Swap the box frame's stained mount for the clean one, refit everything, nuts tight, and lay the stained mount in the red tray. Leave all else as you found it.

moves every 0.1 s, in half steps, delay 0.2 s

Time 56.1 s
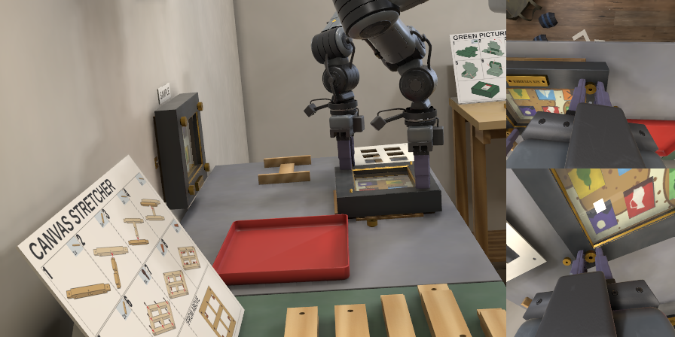C512 R547598691500600500485500401021e577484742 L580598633500600500496500400021e547501574

R502498501500384500500e500496500 L502498501500384500500e499496504
R502498501500384500500e505504504 L501498503500384500500e499500497
R501498503500386500500e503502503 L501498503500386500500e498496499
R501498503500386500500 L501498503500384500500e499500497
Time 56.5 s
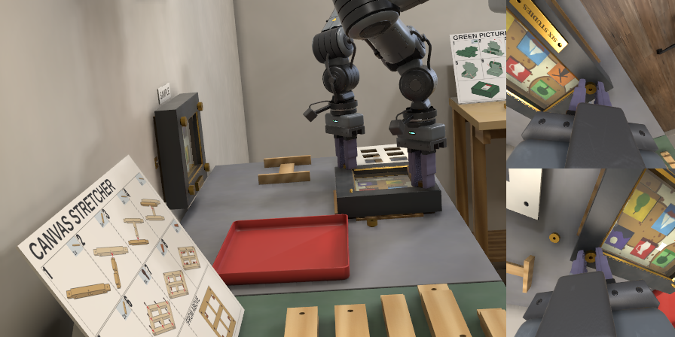C512 R547598691500600500567500426021e577482742 L580598633500600500574500433021e547501574

R501498503500384500500e501500503 L501498503502384501500e498496499
R501498503500384500500 L499498502502384501500e499502496
R501498503500392500510 L499498502500392500510e497494501
R501498503500432500508 L499498502500434500508
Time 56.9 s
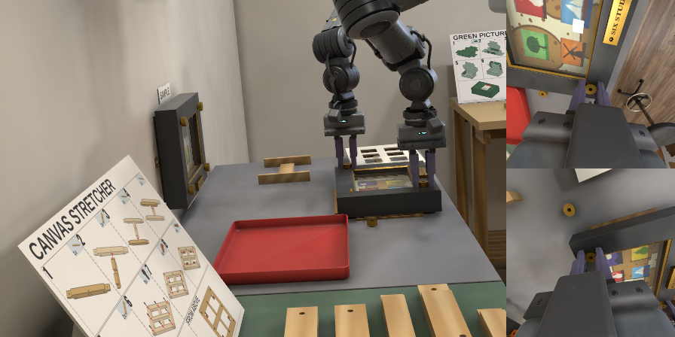C512 R548598691500600500600500504021e576482741 L580598632500600500599500513021e547501574

L499498502500478500500
hold
R498500499500500500500 L500500500500500500500
hold
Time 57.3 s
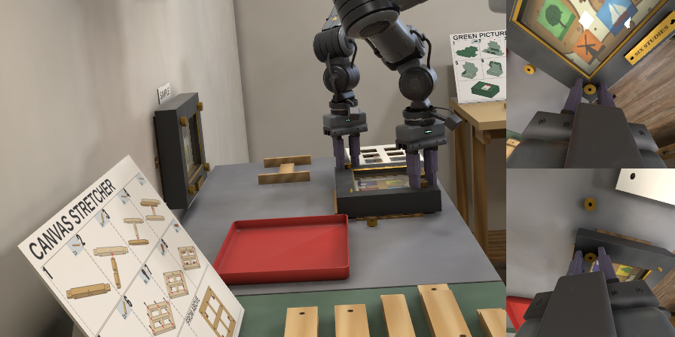C512 R548598692500600500594500533029e576480741 L580598633500600500591500542029e547500574

hold
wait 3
R500500500500548500500 L501500498500548500500e496482507
R500500500500598500500 L500500500500596500500
R500500500500614500500 L500500500500614500500e493462521
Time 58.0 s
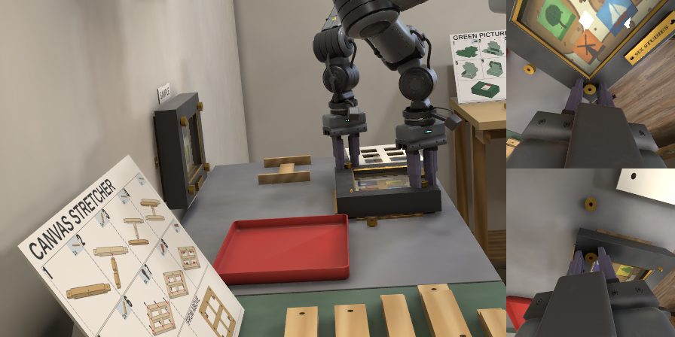C512 R547598692500600500596500529029e576481741 L580598633500600500593500538029e547499575

R500500500500614500500 L500500500500616500500
R500500500500616500500 L500500500500616500500
R500500500500616500500 L502500501500614500500e497462524
R500500500500616500500 L500500500500614500500
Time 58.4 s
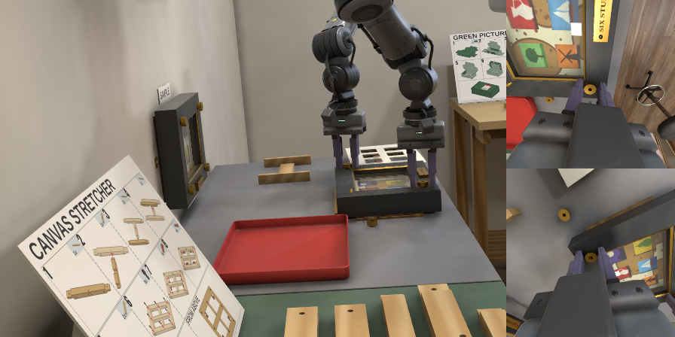C512 R547598691500600500584500446029e579486743 L580598633500600500589500454029e546491580

R500500500500614500500 L500498500500616500500
R500500500500614500500e508514502 L500498500500616500500e500476515
R500502500500616500500 L500500500500614500500e500488506
R500502500500616500500 L500500500500614500500e500500500
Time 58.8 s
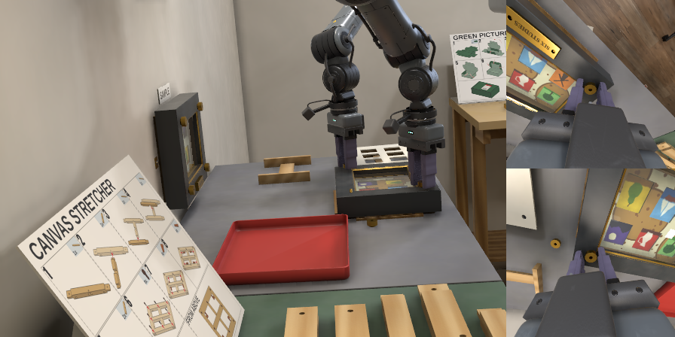C512 R548598691500600500513500401029e582490745 L580598633500600500522500402029e546484585

R502500501500616500500 L500500500500616500500e499506496
R500500500500614500500 L500500500500616500500e500500500
R500500500501614498500 L500500500500614500500e500500500
R500500500501616498500 L498500499500614500500e501498503
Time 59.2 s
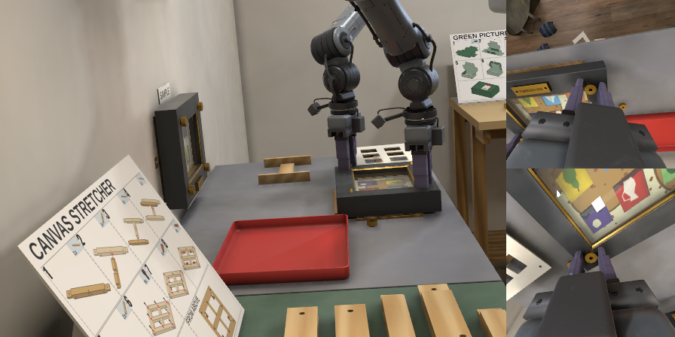C512 R548598692500600500432500427029e584494746 L580598633500600500439500421029e545484585

R500500500500616500500 L500500500500616500500e500498500
R498500499500616500500 L499500502500616500500e500500500
R500502500500614500500 L500500500500616500500e500500500
R500500500500614500500 L500500500500616500500e499506496
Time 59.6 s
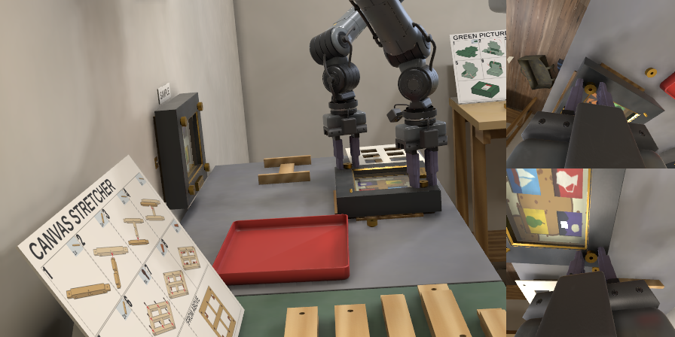C512 R548598691500600500400500506029e586497746 L580598633500600500400500496029e546484585

R500500500500616500500 L500500500500616500500e500500500
R502500501500616500500 L500500500500614500500e499494502
R500500500500614500500 L500500500500614500500e500500500
R500500500501614498500 L500500500500616500500e501500503
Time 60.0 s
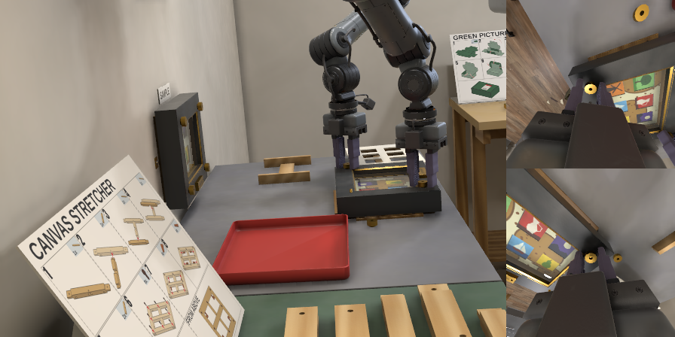C512 R548598692500600500440500580029e588501746 L580598633500600500433500574029e546484585

R500500500500608500471 L500500500500608500471
R498500499500568500500 L500500500500566500500
L500500500500522500500
hold
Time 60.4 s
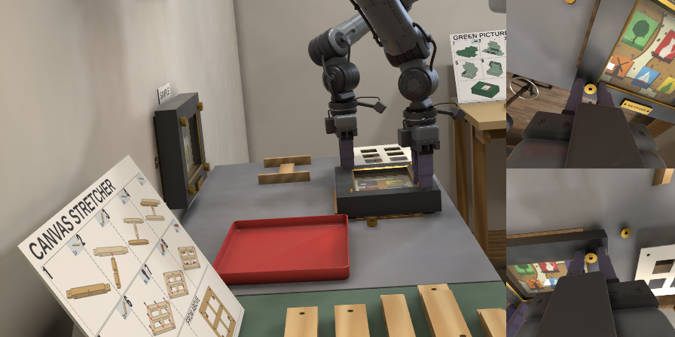C512 R548598692500600500517500599029e589504746 L580598633500600500507500600029e546481587

hold
hold
hold
hold
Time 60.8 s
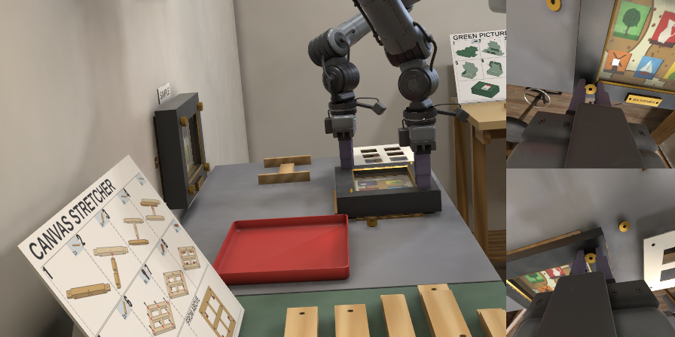C512 R548598692501600500520500598021e589504746 L580598633500600500510500599021e546481587

R500500500500452500500 L500500500500452500500
R500500500500404500500 L500500500500404500500
R500500500500386500500e491482501 L500500500500386500500
R500500500500384500500 L500500500500384500500
R500500500500386500500 L500500500500386500500
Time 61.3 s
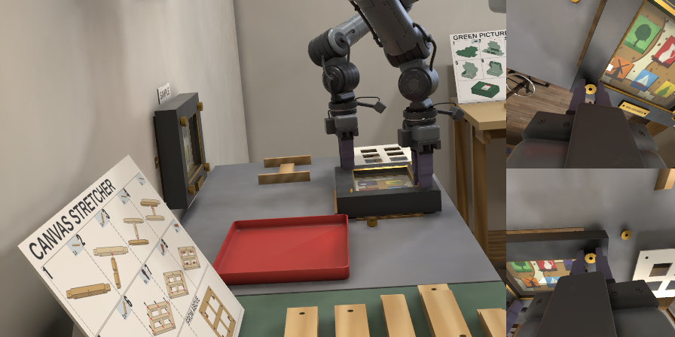C512 R548598692501600500474500597021e588502746 L580598633500600500465500594021e545487583

R500498500500386500500 L500500500500386500500
R500498500500384500500e491480501 L500500500502384501500
R500498500500384500500 L500500500502384501500
R500498500500386500500 L500500500500386500500
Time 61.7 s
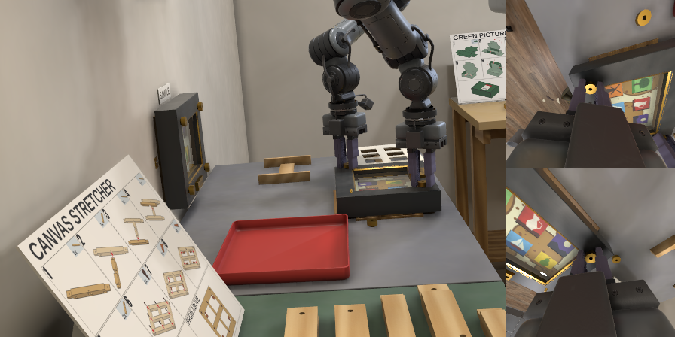C512 R548598691500600500409500542021e586498746 L580598633500600500405500533021e546495577

R500498500500386500500 L500500500500386500500e504522487
R500498500500384500500 L502498501500384500500e501504498
R500498500500384500500 L502498501500384500500e499500497
R500498500500384500500e489478496 L502498501500386500500e498498499
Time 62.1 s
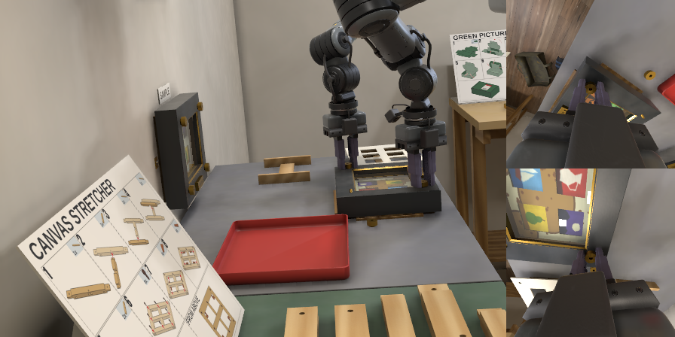C512 R548598691500600500410500457021e584495745 L580598633500600500414500449021e547500574

R500498500500384500500 L502498501502386501500e499498497
R500498500500386500500 L502498501502384501500e499498497
R500498500500386500500 L502498501501384498500e501502498
R500498500500384500500 L502498501501384498500e500498500
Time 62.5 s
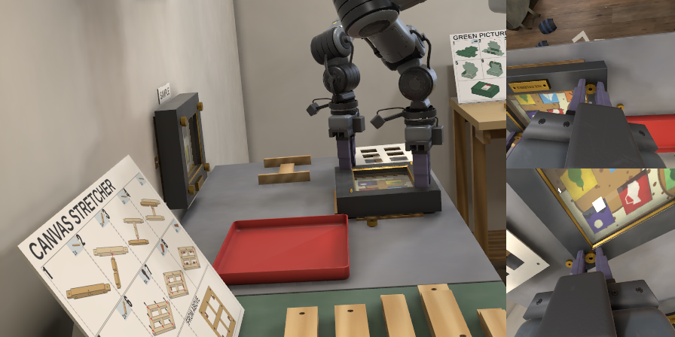C512 R548598692500600500475500403021e582491745 L580598633499600500484500401021e547500574

R500498500500384500500 L502498501500384500500e500500500
R500498500500384500500 L502498501500384500500e499498502
R500498500500384500500 L502498501500386500500e499500497
R500498500500384500500 L500498500500386500500e498496499
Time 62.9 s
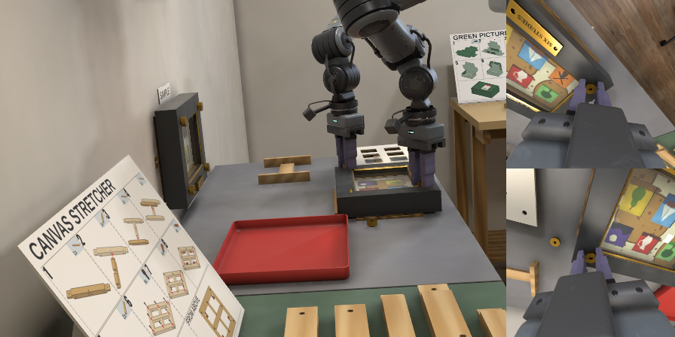C512 R548598691500600500558500419021e579487744 L580598633500600500566500425021e547500574

R500498500500386500500 L499498502502384501500e499498497
R500498500500386500500 L499498502502384501500e499498497
R500498500500392500510 L499498502500392500510
R500498500500432500508 L499498502500432500508
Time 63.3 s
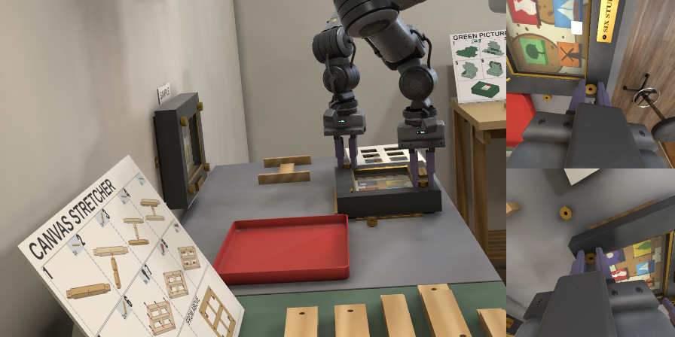C512 R548598691500600500600500492021e577482742 L580598633500600500600500502021e547500574

R500498500500476500500
hold
L499498502502500501500
L501500498
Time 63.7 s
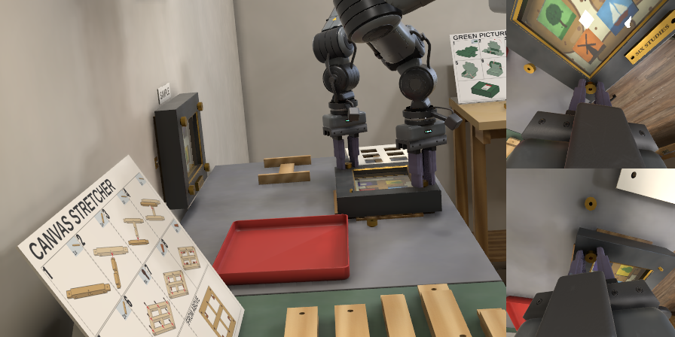C512 R548598691500600500594500533030e576480741 L580598633500600500591500542027e547502573

hold
hold
hold
R500500500500548500500 L500500500500548500500e496480513
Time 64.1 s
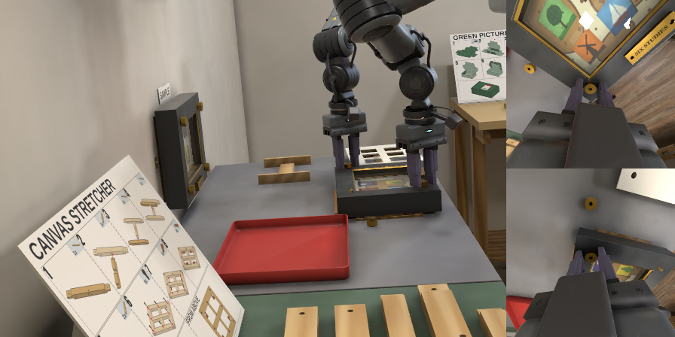C512 R548598691500600500594500533029e576480741 L580598633500600500591500542029e547502573

R500500500500598500500 L500500500500598500500
R499500502500614500500 L500500500500614500500
R500500500500614500500e510518507 L500500500500614500500e495464523
R501500498500616500500 L500500500500616500500
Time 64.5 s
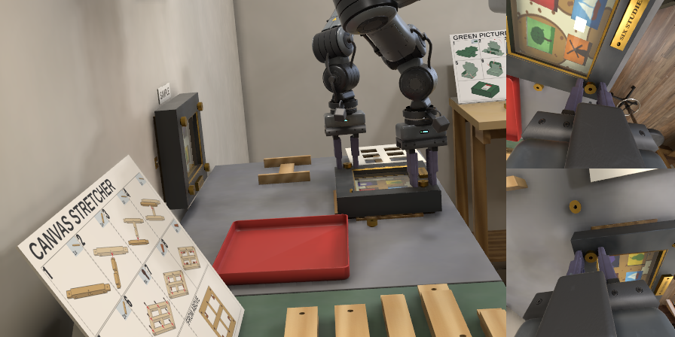C512 R547598692500600500594500466029e578484743 L580598633500600500597500475029e546497576

R500500500500616500500 L498500499500616500500
R501502503501616498500 L502500501500616500500e498460527
R502500501501614498500 L502500501500614500500
R500500500500614500500 L500500500500614500500
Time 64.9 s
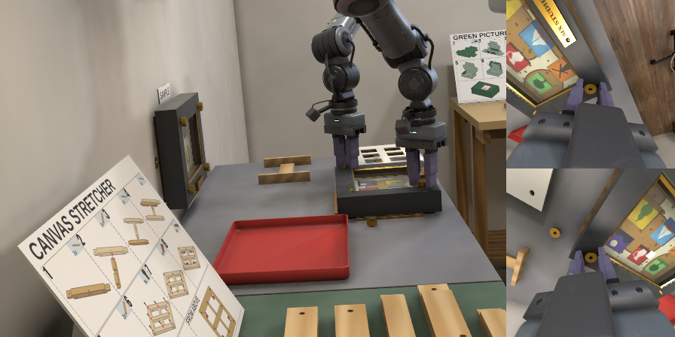C512 R548598692500600500544499410029e581488744 L580598633500600500552500415029e545489581

R500500500500616500500e509514505 L500500500500616500500e501482511
R500500500502616501500 L500500500500616500500e500490506
R499500497502616501500 L498500499500614500500e501500503
R501500498500616500500 L498500499500616500500e500500500
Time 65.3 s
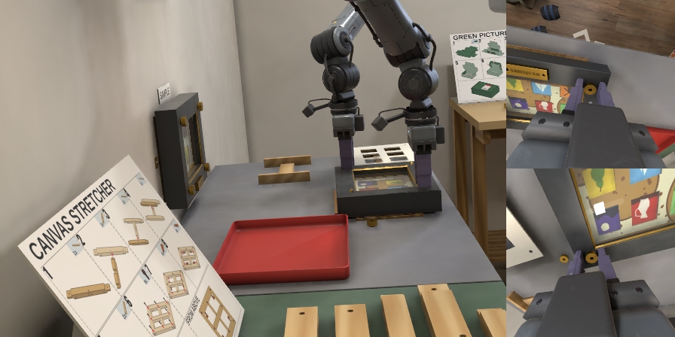C512 R548598691500600500449500414029e583492745 L580598633500600500458500409029e546484585

R500500500500616500500 L500500500500616500500e499494502
R499500502500614500500 L499500502500616500500e500500500
R500500500500614500500 L499500502500616500500e499506496
R500500500500616500500 L500500500500614500500e499506496
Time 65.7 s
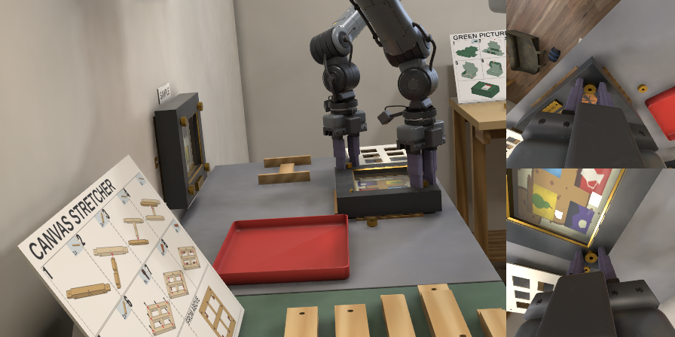C512 R548598692500600500404500473029e585496746 L580598633500600500407500464029e546484585

R500500500500616500500 L501500498500614500500e499500497
R500500500500616500500 L500500500500616500500e499494502
R500500500500614500500 L500500500500616500500e500500500
R500500500500614500500 L500500500500616500500e499496502
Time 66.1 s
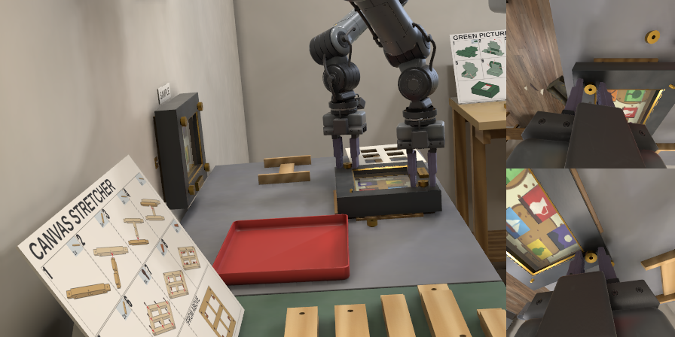C512 R548598691500600500424500565029e587499746 L580598633500600500418500558029e546484585

R500500500500616500500 L500500500500616500500e500500500
R500500500500616500500 L499500502500614500500
R500500500500606500471 L500500500500606500471
R500500500500566500500 L500500500500568500500
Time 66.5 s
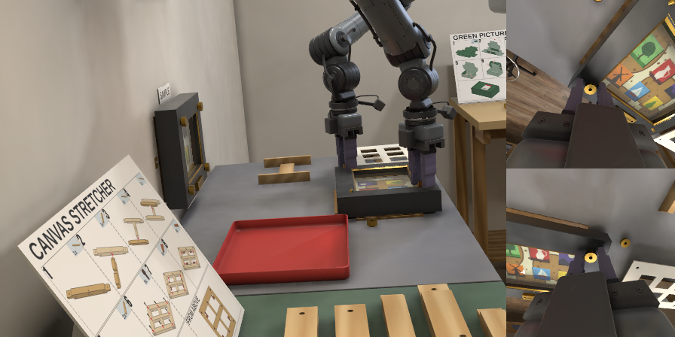C512 R548598691500600500491500600029e589503746 L580598633500600500481500598029e546483586

R500500500500524500500
hold
hold
R500500500
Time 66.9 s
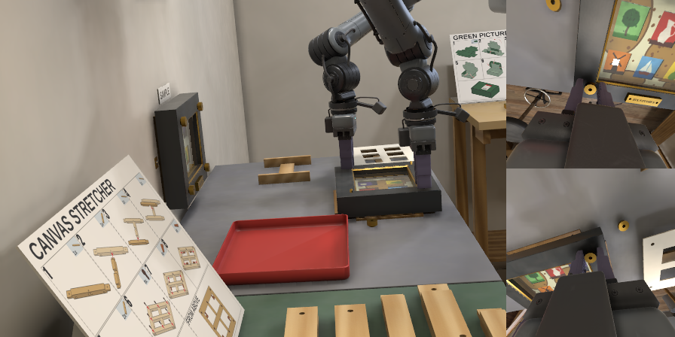C512 R548598691500600500521500598021e589504746 L580598633500600500511500599021e546480588

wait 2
R500500500500450500500 L500500500500452500500
R500500500500402500500e491484501 L500500500500404500500
R500500500500386500500 L500500500500386500500
R500500500500386500500 L500500500500384500500
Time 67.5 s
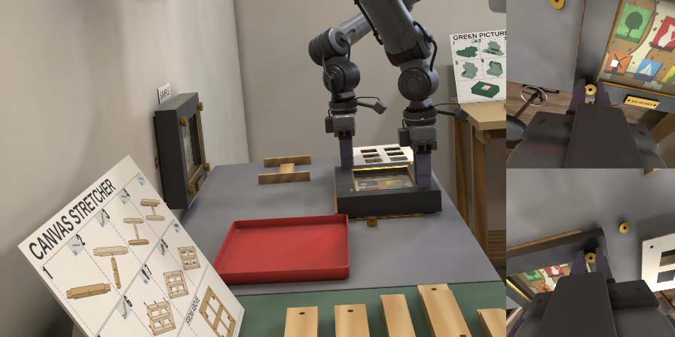C512 R548598692500600500495500600021e588502746 L580598633499600500485500599021e546483585

R500500500500386500500 L500500500501384498500
R500500500500384500500e490480499 L500500500500386500500
R500500500500384500500 L500500500500386500500
R500500500500384500500 L500500500502384501500
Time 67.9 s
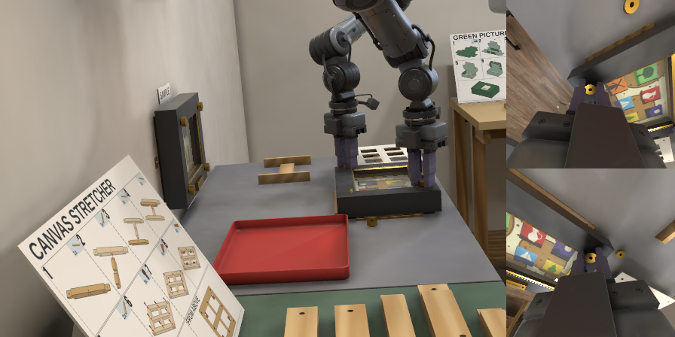C512 R548598692500600500421500561021e587499746 L580598633500600500415500552021e546492579

R500500500500384500500 L500500500502384501500
R500500500500386500500e490482499 L500500500500386500500
R500500500500386500500 L500500500500384500500e502514492
R500500500500384500500 L500500500500384500500e501504498
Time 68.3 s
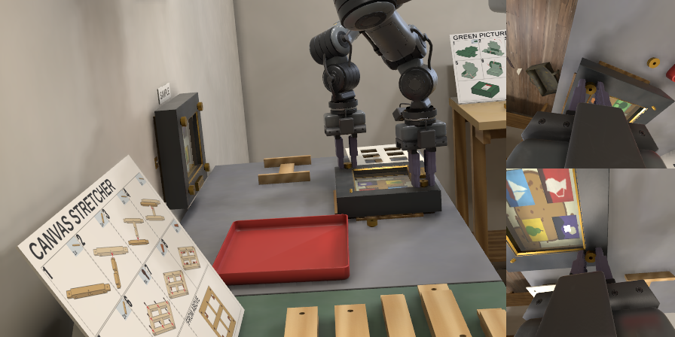C512 R548598692500600500402500478021e585496746 L580598633500600500405500468021e547500574

R500500500500384500500 L500500500500386500500e499496502
R500500500500384500500 L500500500500384500500e500500500
R500500500500384500500 L500500500500384500500e500500500
R500500500500384500500 L500500500500384500500e501504498
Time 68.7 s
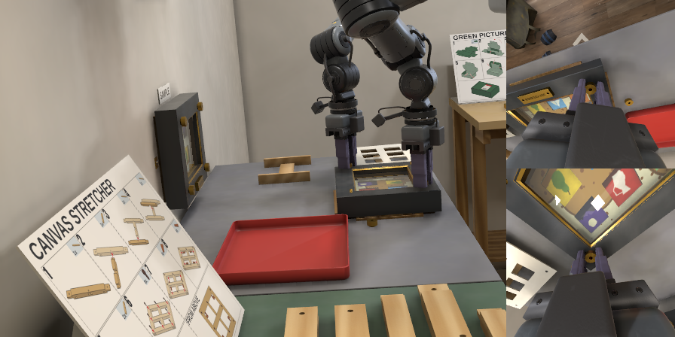C512 R548598692500600500454500411021e582492745 L580598633500600500463500407021e547500574

R500500500500386500500 L500500500500386500500e498496499
R500500500500386500500 L500500500500384500500e500500500
R500500500500384500500 L500500500500384500500e498496499
R500500500500384500500 L500500500500384500500e501502498
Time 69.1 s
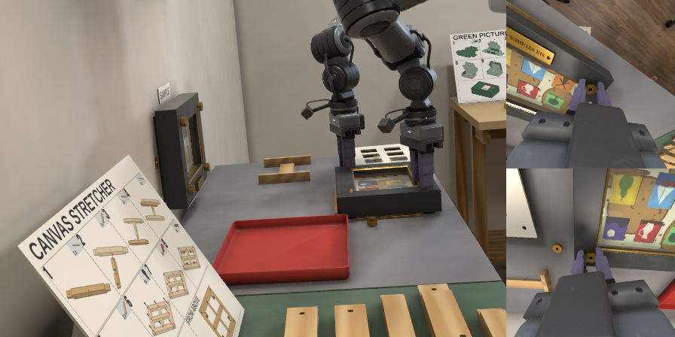C512 R548598692500600500539500408021e580488744 L580598633500600500548500412021e547500574

R500500500500384500500 L500500500500386500500e500500500
R500500500500384500500 L500500500500384500500e501504498
R500500500500386500500 L500500500500384500500e499496502
R500500500500394500510 L500498500500392500510e500498500
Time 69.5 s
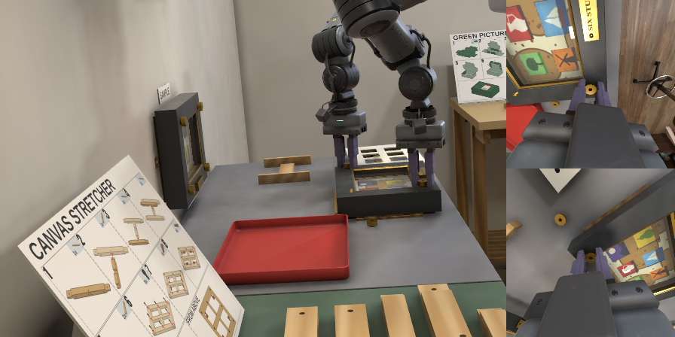C512 R548598691500600500596500472021e577483742 L580598633500600500598500481021e547500574

R500500500500434500508 L500500500500434500508
R500500500500476500500 L500500500500476500500
hold
hold
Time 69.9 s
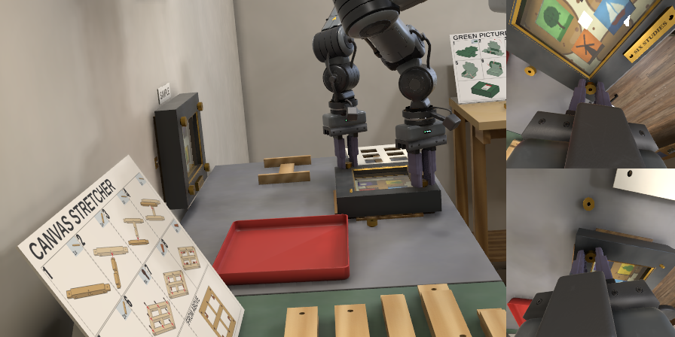C512 R548598692500600500595500532021e576480741 L580598633500600500591500542023e547501574

hold
hold
hold
R500500500500548500500 L500500500500550500500
R500500500500598500500 L500500500500598500500e492468518
